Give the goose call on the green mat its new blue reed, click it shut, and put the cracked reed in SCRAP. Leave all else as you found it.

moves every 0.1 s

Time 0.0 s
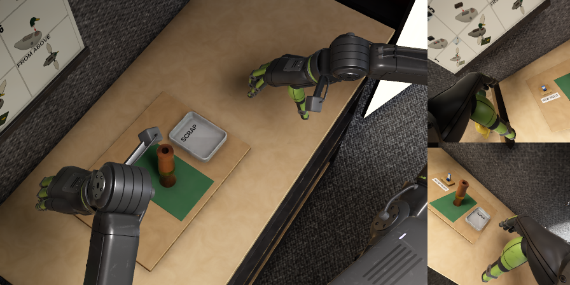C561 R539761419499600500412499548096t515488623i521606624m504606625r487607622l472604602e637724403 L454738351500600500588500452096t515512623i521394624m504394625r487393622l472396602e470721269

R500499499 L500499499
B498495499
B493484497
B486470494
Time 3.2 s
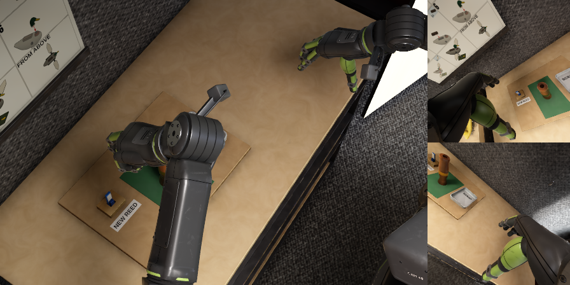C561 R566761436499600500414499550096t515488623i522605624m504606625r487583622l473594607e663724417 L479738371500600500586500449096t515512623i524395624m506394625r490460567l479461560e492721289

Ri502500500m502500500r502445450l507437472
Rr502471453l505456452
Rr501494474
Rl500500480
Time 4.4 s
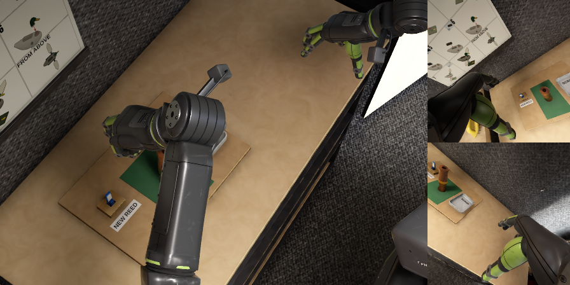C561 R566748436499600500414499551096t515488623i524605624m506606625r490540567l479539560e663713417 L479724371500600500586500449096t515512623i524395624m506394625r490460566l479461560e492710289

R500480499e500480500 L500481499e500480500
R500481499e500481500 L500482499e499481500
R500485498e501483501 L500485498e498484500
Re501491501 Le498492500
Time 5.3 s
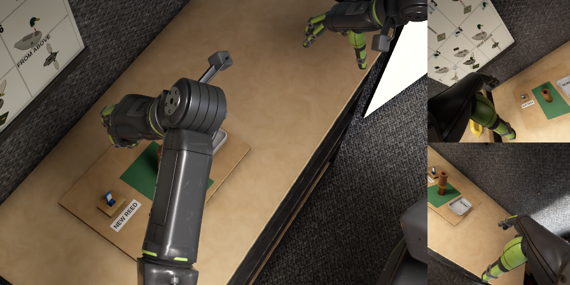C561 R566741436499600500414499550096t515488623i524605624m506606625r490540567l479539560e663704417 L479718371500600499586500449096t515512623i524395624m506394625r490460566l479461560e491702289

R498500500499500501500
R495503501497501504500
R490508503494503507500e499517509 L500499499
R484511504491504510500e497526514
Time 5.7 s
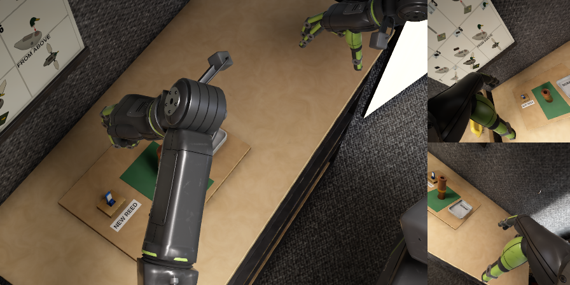C561 R564743437494600495415497552096t515488623i524605624m506606625r490540567l479539560e663708419 L479718371500600500586500449096t515512623i524395624m506394625r490460566l479461560e492702289

R477516504488504512500e493534519
R471519502485504514500e490538520
R464521498483504515500e484541521
R459522493482504514500e479542521
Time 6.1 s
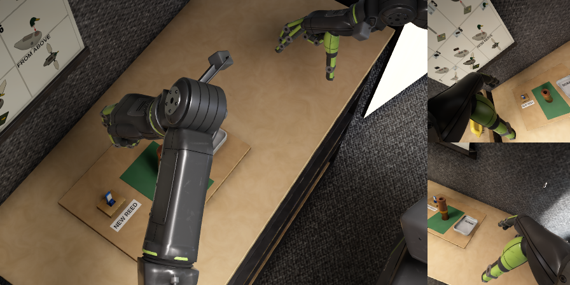C561 R551751438473593474419493559096t515488623i524605624m506606625r490540567l479539560e658724428 L479718371500600499586500449096t515512623i524395624m506394625r490460566l479461560e492702289

R454522487482503513500
R452521481483501513500e469539518
R452519476483499511500e467534514
R454514472485498509500e467530511
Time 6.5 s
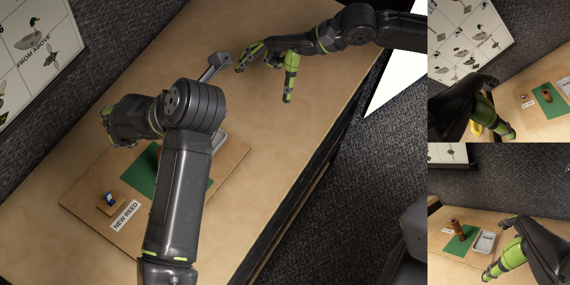C561 R530760430458576451421496561096t515488623i524605624m506606625r490540567l479539560e644741435 L478718371500600499586500449096t515512623i524395624m506394625r490460566l479461560e491702289

R458512470487498508500e466526508
R465508471489498506500e471519506
R474505475492498504500e476513504
R482502482495498503500e483510502
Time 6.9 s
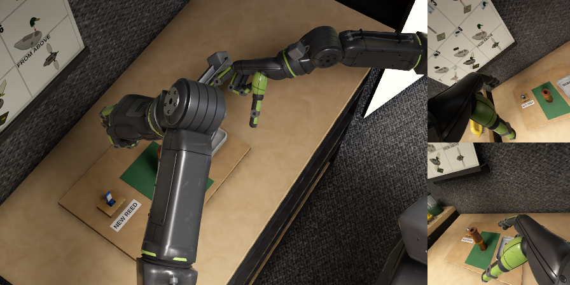C561 R515764419454563438419499559096t515488623i524605624m506606625r490540567l479539560e631750438 L478718371500600499586500449096t515512623i524395624m506394625r490460566l479461560e492702289

R491500489497499502500
hold
hold
hold
R500499499
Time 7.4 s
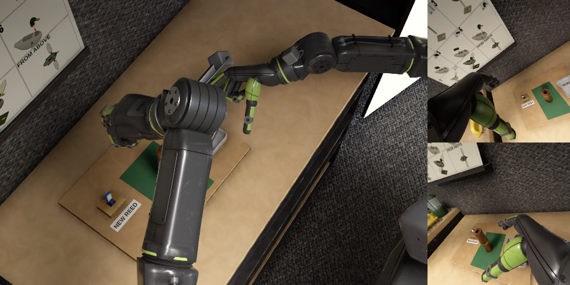C561 R512764415454560435419500558096t515488623i524605624m506606625r490540567l479539560e629752438 L479718371500600499586500449096t515512623i524395624m506394625r490460566l479461560e492702289

Rt500508501i500489501m500492500 L500503498501500499500t500492501i500511501m500508500
R498501498t500512501i500485501m500488500 L500516498505500496500t500488501i500515501m500512500
R496502497t500513501i500486500m500488500 L500530497510501494500t500487501i500514500m500512500
R494504496t500512500i500489500m500488500 L499540497514501492500t500487500i500511500m500512500
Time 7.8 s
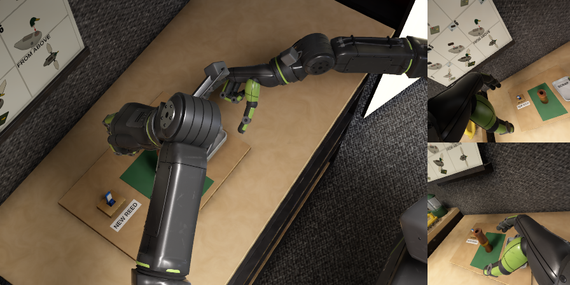C561 R511765415454560435419500558080t515499624i524591625m506596625r490540567l479539560e628753438 L479725371505600507586499448080t515501624i524409625m506404625r490460566l479461560e488708285

R493504496t500512500i500495500m500488500 L499545497515501490500t500488500i500505500m500512500
R492505497t500506500i500494500m500490500 L500548497516502489500t500494500i500506500m500506500
R492506496t500505500m500495500 L500549497516502489500t500495500m500505500
R491507495t500506500i500497500r500500499l500501499 L500548497516501490500t500495500l500500499
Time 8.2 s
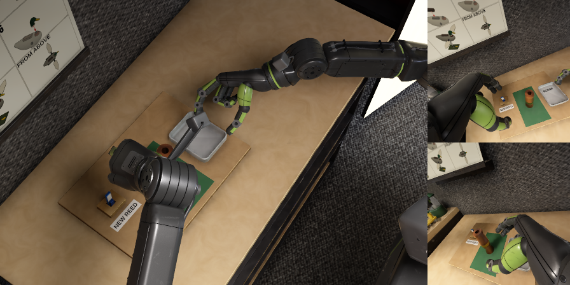C561 R508768414454560435419500558061t515508624i524585625m506584625r490540567l479539560e625755438 L479743372518595527584499446062t515492624i524415625m506414625r490460566l479461560e481727272

R490507495t500501500m500499500 L500548498516501490500t500499500m500501500
R490507496t500501500 L500549498515502490500t500494500i500504500m500503500r500500499
R491506496l500500501 L499549498515502490500t500501500i500501500m501501500
R493505496501500500500 L499548500516501489500i500499500
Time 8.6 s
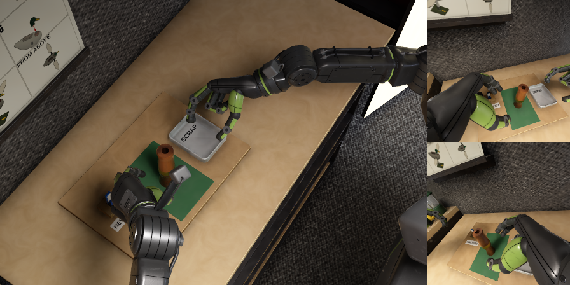C561 R503772412454560435419500558057t515511624i524583625m506583625r490540566l479539559e620758437 L479766372534580549583499444053t515487624i524419625m506417625r490460566l479461559e482747259

R494504497 L499546504516501489500i500498500l500500501
R495504497 L499541512516501490500
R496503498 L498535518515501491500
R497502498 L499527518512501492500
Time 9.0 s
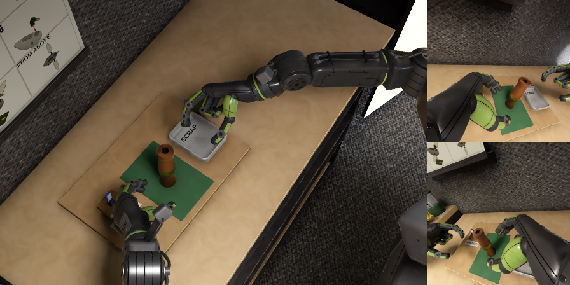C561 R501774411454560435419500558057t515511624i524583625m506583625r490540566l479539560e618759437 L479784377546561565582500442057t515489624i524417625m507417625r490460566l478461560e487763256

R498501499 L499517514508501495500
L500507507504500498500
hold
hold
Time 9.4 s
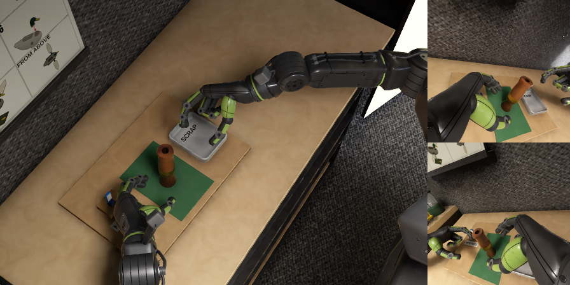C561 R500774411454560435419500558057t515511624i524583625m506583625r490540566l479539560e617760437 L479789382549553569581500442057t515489624i524417625m507417625r490460566l478461560e488767259

L500499499
hold
R500499499
R500498498 L501498499
R501497498
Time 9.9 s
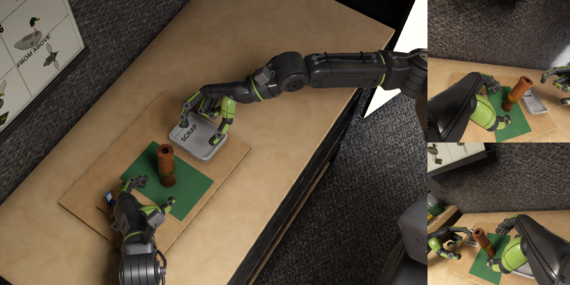C561 R500774411454560435419500558057t515511624i524583625m506583625r490540566l479539560e617760437 L479789382549553569581500442057t515489624i524417625m507417625r490460566l478461560e488767259

hold
hold
hold
R493501496 L501503505501500499500
R485503493 L501509513
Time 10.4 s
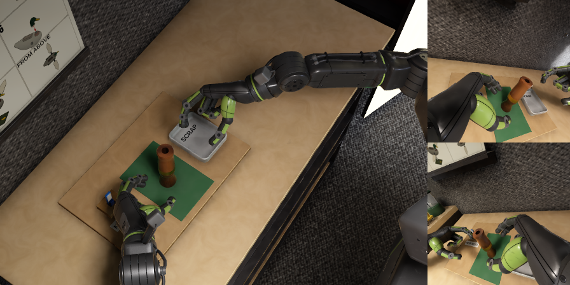C561 R499774411453560435419500558057t515511624i524583625m506583625r490540566l479539560e616760437 L479789383549553569582500442057t515489624i524417625m507417625r490460566l478461560e488767259

R477506490500501500500 L502515520502501499500
R474507487 L502518524502501499500
R474509483 L506519525502501499500
R476510480 L511517525501500499500
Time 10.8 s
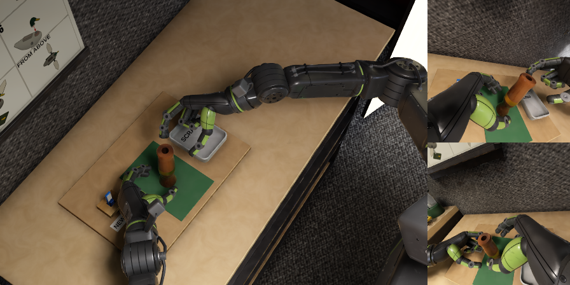C561 R490777406453560435419500559057t515511624i524583625m506583625r490540566l479539560e605765434 L480796391551550570581500441057t515489624i524417625m507417625r490460566l478461560e490771269

R481511478 L515516522
R485511479e482508492 L516515519
R489509483 L512511514
R492505488 L508506510
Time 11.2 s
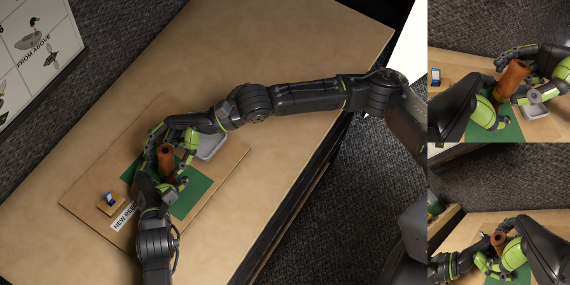C561 R481783397453560435419500559057t515511624i524583625m506583625r490540566l479539560e597769431 L486803402551550570581500441057t515489624i524417625m507417625r490460566l478461560e493776278

R497503493 L504503504
R499500497
L502501499
hold
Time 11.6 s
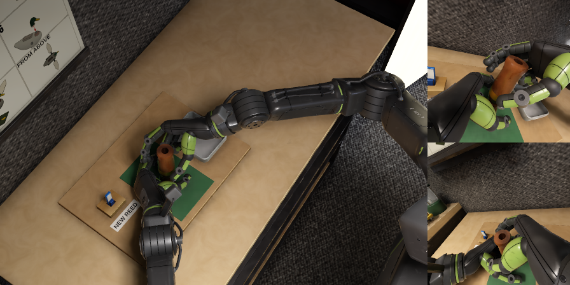C561 R480784395453560435419500559057t515511624i524583625m506583625r490540566l479539560e596770430 L486804403551550570581500441057t515489624i524417625m507417625r490460566l479461560e494777279

Rt500505500i500495500m500495500 Lt500495500i500505500m500505500
L502500500
R500499498i500495500m500495500 Lt500495500i500505500m500505500
Rt500504500i500495500m500495500 Lt500496500i500505500m500505500
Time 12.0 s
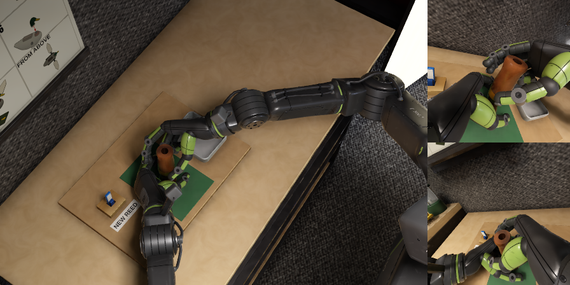C561 R480784395453560435419500559048t515515624i524578625m506578625r490540566l479539560e596770430 L486804403551550570581500441048t515485624i524422625m507422625r490460566l479461560e494777280

Rt500504500i500495500m500495500 Lt500496500i500505500m500505500
Rt500504500i500495500m500495500 Lt500496500i500505500m500505500
Rt500504500i500495500m500495500 Lt500496500i500505500m500505500
Rt500504500i500495500m500495500 Lt500496500i500505500m500505500
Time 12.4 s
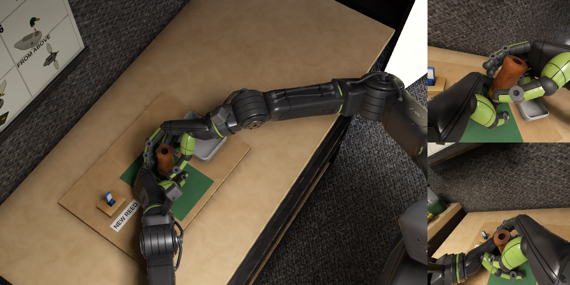C561 R480784395453560435419500559037t515520624i524571625m506572625r490540566l479539560e595770430 L486804403551550570581500441037t515480624i524429625m507428625r490460566l479461560e494777280

Rt500504500i500495500m500495500 Lt500496500i500505500m500505500
Rt500504500i500495500m500495500 Lt500496500i500505500m500505500
Rt500504500i500495500m500495500 Lt500496500i500505500m500505500
Rt500504500i500495500m500495500 L502501500t500496500i500505500m500505500
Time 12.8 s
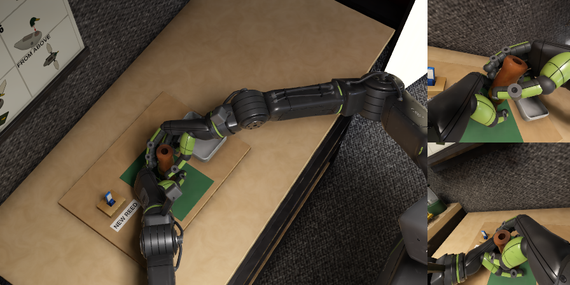C561 R480784395453560435419500559027t516524624i524566625m506566625r490540566l479539560e595770430 L486804403551550570581500441027t515476624i524434625m507434625r490460566l479461560e494777280

R500498498t499505500i500495500m500495500 L503501501t500495500i500505500m500505500
R499499498t499505500i500495500m500495500 Lt500495500i500505500m500505500r500500501
R499499498t500505500i500495500m500495500 L503500500t500495500i500505500m500506500
R499499498t500505500i500495500m500494500 L503500501t500495500i500505500m500506500
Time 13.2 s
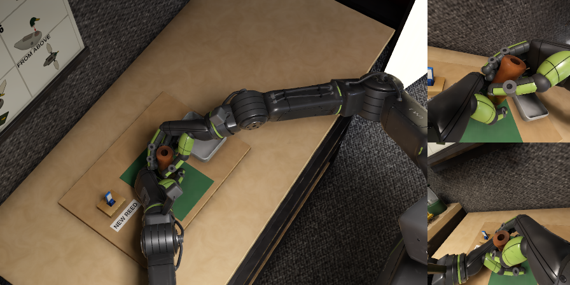C561 R480784395453560435419500559015t515530624i524559626m506560626r490540566l479539560e595770429 L487804404551550570581500441014t516470624i524441625m507441626r490460566l479461560e494777280

Rt500505500i500494500m500494500 L504501501t499495500i500505500m500506500
R500499498t500505500i500494500m500500499 Lt499495500i500505500m500506500
Rt500500499i500494500r500500501 Lt500495500i500505500m500506500
Rt501510497i499495498m500493497l500500499 Lt500495500i500505500
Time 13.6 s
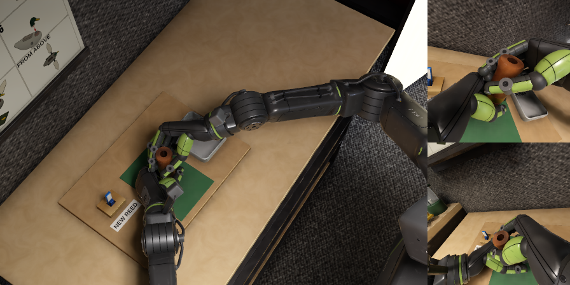C561 R479784394453560435419500559011t515531625i525556627m506559625r490540565l479539560e595770429 L487804404551550570581500441005t515466625i524446626m507446627r490460566l479461560e494777280

Rt503529488i496486493m499484493r500501498l500500498 Lt501491497i499504498m499506497r500499500l500500499
Rt506544476i494479488m499477488r500500497l501500497 Lt503472487i496513493m498514491r500499498l500499498
R500498499t507546472i495479488m498477486r500500497 Lt507457474i494521488m497521485r500500497l501500497
R501492499t505541474i496482490r500500497l501501497 Lt507457472i495519489m497522484r500500497l501499497
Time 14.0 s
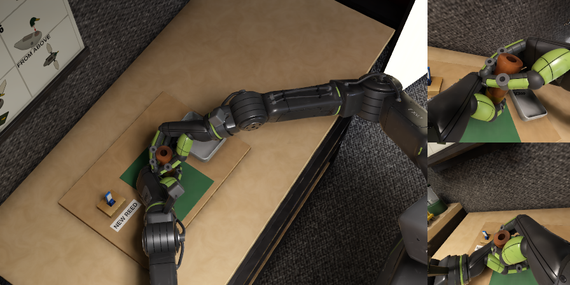C561 R479784394453560435419500559000t518540621i523550623m506551624r490542562l479539557e594770429 L488804404551550570581501441000t515458622i522451623m507450624r490459563l479461557e494777281

R501486500t503538477r500501498 L500502498t507461475m497520486r500500497
R501479500i496482490m498482488r500501498l500500498 L500503498t506463476i496517491r500499498l500500498
R501477499r500501498l500500498 Lt506462476r500499498l500500498
R501486500 Lm498518488r500499498l500500498
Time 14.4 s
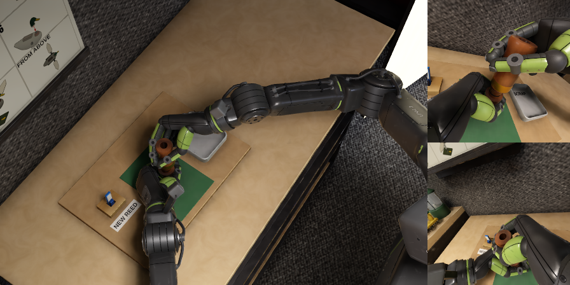C561 R479777394453560435419500559000t518541621i522550623m506550623r490544558l479540554e594768430 L487804405551550570581501441000t515458621i522451623m506452623r490457559l479460555e494777281

Rt501531483i497485493m498486491r500500498l500501498 Lr499499498l500499498
Rt500525488i498488495m499489494l500501498
Rm499490494l500501498 Lm498517488r500500498l500499498
Rt499526488l500501498
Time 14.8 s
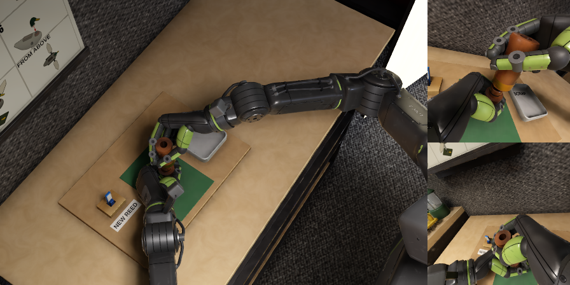C561 R479777395453560435419500559000t517540621i524550623m507550623r490545557l478541552e593767430 L487804405551550570581501441000t515458621i522451623m506452623r490455557l479459552e494777281

hold
R500491499t498519492i497493497m497493496 Lt503479491i499509496m499508495r500501500
R500477499t498514495i497496499m497495497 L500501497t499500500i500501500m500500501r500500501l500500501
R506472507t497511497i498497499m498496498 Lt500502500i500498500m500498500
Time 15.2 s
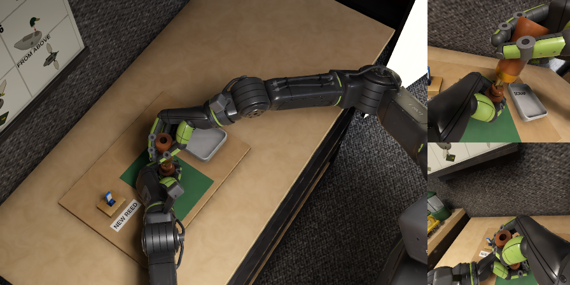C561 R479772395453560435419500559000t516540622i524551624m506551624r490545557l478542551e593766431 L487804405551550570581500441000t515460622i523451623m506452624r490455557l479459552e494777281

R517480521t497508498i498497499m499497498r500499499 L500501496t500503500i500496500m500496500
R525490534t497507498m500497498 L499501496t500510501i501488501m500484500r500502502l500501502
R528497540t497507498i499497499m499498499 L498501496t500516501i501481501m500478500r500502503l500503504
R529499541t497506498e535489509 L498501496t500515502i501485502m500482501r500504504l500502507
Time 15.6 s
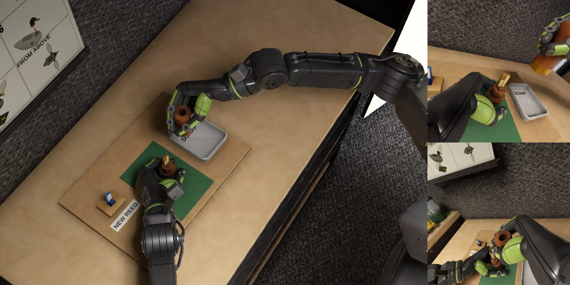C561 R490767410453560436419500559000t515538623i523552624m506552624r490545557l478542551e603761435 L487804404551550570581500441022t514472623i523436624m506434624r490457560l479461554e494777280

R528500540e533489507 L498500495t500506501m500493501r500501503l499501507
R527500538m500498499 L497491495l499500506
R524500534i499497499 L497475495r500500502l499499505
R518499524 L495459491l500499502
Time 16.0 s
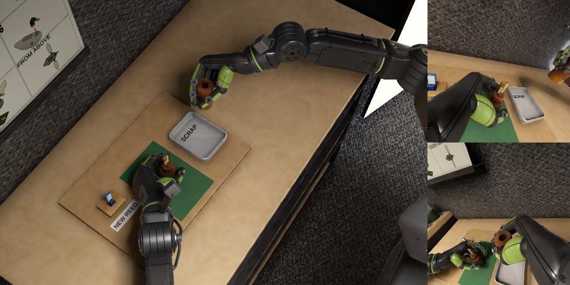C561 R500768425453560436419500559000t515538623i523552624m506552625r490545557l478542551e616757438 L486800403551550570581500441029t514475624i524431625m506431625r490458563l478462561e493775279

R509498510 L491454483501501500500l500499499
L487459476501502500500r500501501
L485471473500503500500r500501501
L488483478500503500500r500501501l501500499
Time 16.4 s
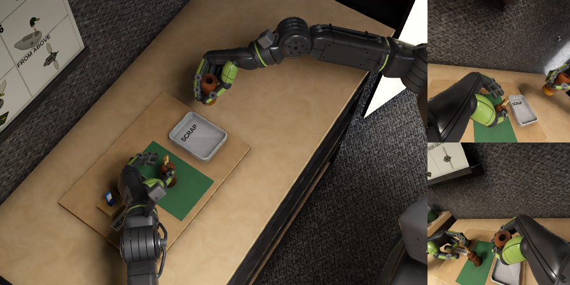C561 R502768428453560436419500559000t515538623i523552624m506552625r490545557l478542551e618757438 L480783393553550569579500439029t515475624i524431625m506431625r490459565l478461560e487767270

L495493489r500501501
Lr500500501
L501499499
hold
Rt498508497m499497498
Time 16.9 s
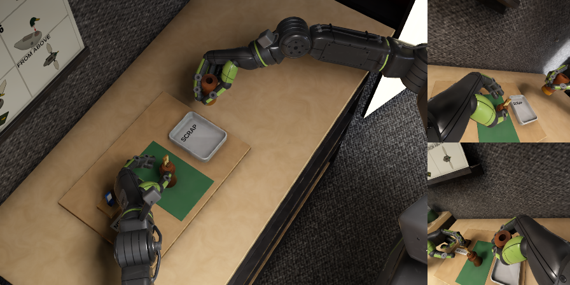C561 R502768428453560436419500559000t515538623i523552624m506552625r490545557l478542551e618757438 L480782391553550568579500438029t515475624i524431625m506431625r490460566l479461560e487765268

hold
R500499498 L500499498
hold
hold
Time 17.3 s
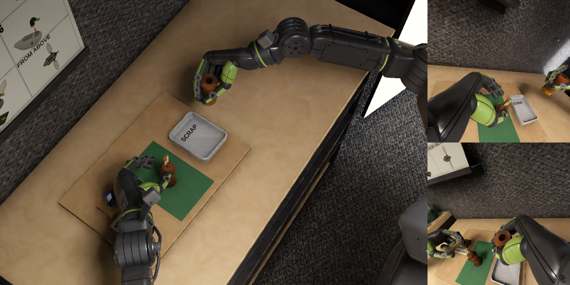C561 R502768428453560436419500559000t515539622i523552624m506552624r490545557l478542551e618757438 L480782391554550568579500438029t515475624i524431625m506431625r490460566l479461560e487765268

hold
L501501504t500496500i500504500m500504500
L502504510
L504506514i500504500m500504500
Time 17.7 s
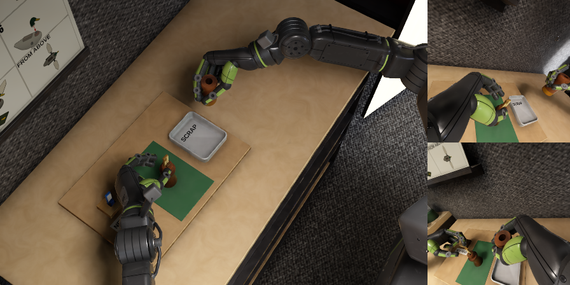C561 R502768428453560436419500559000t515539622i523552624m506552624r490545557l478542551e618757438 L480783394554550568579500438022t515472624i524435625m506434625r490460566l479461560e487766270

L506507514t500497500i500504500m500504500
L507506511t500497500i500504500m500504500
L506503506t500497500i500504500m500504500
Rt497507498i499496498 L503501502t500497500i500505500m500504500
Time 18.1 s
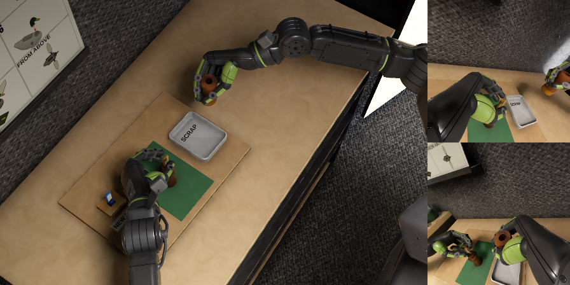C561 R502768428453560436419500559000t515539622i523552624m506552624r490545557l478542551e618757438 L482786399554550568579500438015t515469624i524439625m506439625r490460566l479461560e488767275

Lt500497500i500505500m500504500
Lt500497500i500505500m500504500
Lt500502500i500505500m500504500
Li500505500m500504500
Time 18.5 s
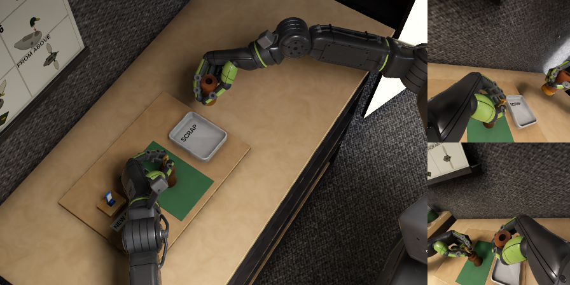C561 R502768428453560436419500559000t515538623i523551624m506552624r490545557l478542551e618757438 L482786399553550568579500438008t515467624i524445625m506444625r490460566l479461560e488768275

Li500505500m500504500
L500494499i500504500m500504500
L500488499t500499500i500501500m501500500
L500483498t501493499i499503499m500501499r500500499l500500499
